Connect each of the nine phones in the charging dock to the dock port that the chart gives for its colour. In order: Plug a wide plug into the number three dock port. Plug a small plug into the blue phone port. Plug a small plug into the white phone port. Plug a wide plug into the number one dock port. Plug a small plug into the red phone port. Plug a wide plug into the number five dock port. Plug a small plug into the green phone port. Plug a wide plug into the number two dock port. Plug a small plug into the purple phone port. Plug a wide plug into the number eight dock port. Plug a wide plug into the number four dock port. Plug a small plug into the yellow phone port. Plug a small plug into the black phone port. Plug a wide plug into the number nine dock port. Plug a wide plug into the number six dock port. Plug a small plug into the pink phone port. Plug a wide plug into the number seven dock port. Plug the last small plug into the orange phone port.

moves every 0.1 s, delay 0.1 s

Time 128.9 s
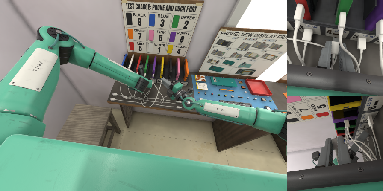C553 R528628377440501580500600499011e635595286 L502651393510571569599500485015e423554345

L500499504
L500499503
L500499504
L500499504
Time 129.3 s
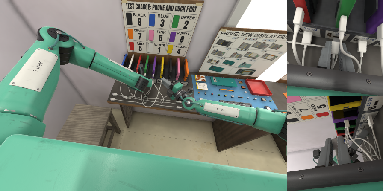C553 R528628377440501580500600499011e635595286 L502652394510571569599500485015e424554345

L500499504
L500499505
L500499507
L499499508
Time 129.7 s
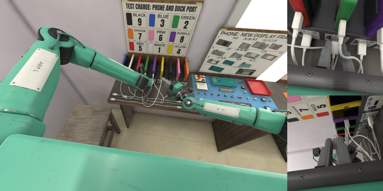C553 R528628377440501580500600499011e635595287 L502652396510572569599500485015e424554346

L499499509
L499498510
L498498510
L498498513
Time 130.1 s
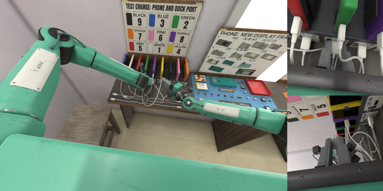C553 R528628377440501580500600499011e635595287 L502652398511572568599500485015e424554346

L498498515
L498498517
L497497519
L499500501502500500500
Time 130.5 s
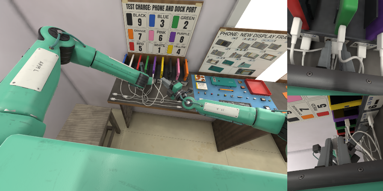C553 R528628378440501580500600500011e635595288 L502652398511574567599500485015e425554347

hold
hold
hold
hold
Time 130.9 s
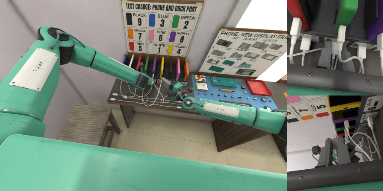C553 R528629377440501580500600499011e635595287 L502652397511573568599500485015e424554345

hold
L499499499500500500500
hold
hold
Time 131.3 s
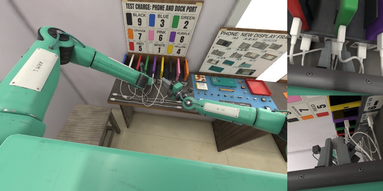C553 R528628377440501580500600499011e635595287 L502652397511573568599500485015e424554346

hold
L499499499500500500510
L499499499501499500500
L499498499502499500500
